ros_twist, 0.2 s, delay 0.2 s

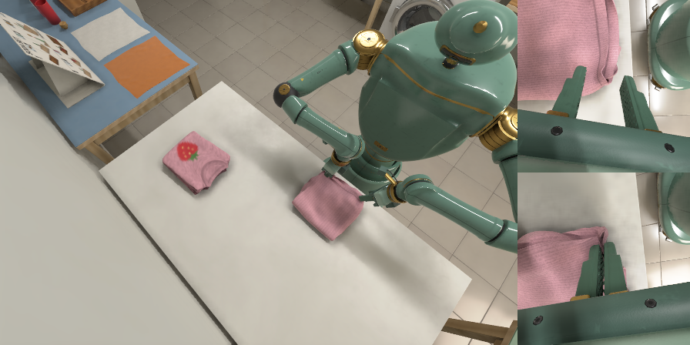R 396 -80 26, 9 -7 -99, -100 1 -9, 4. L 391 84 70, 6 -40 -92, -94 29 -19, 39. Base. Camera 876 30 948, -28 -31 -91, -70 71 -2

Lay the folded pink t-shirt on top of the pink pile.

right_twist: {linear: {x: 0.000, y: 0.000, z: 0.000}, angular: {x: 0.00, y: 0.00, z: 0.00}}
right_gripper: {position: 0.001}
left_twist: {linear: {x: 0.006, y: 0.008, z: 0.005}, angular: {x: 0.17, y: -0.05, z: -0.57}}
left_gripper: {position: 0.041}
cmd_vel: {linear: {x: 0.000, y: 0.000}, angular: {z: 0.00}}
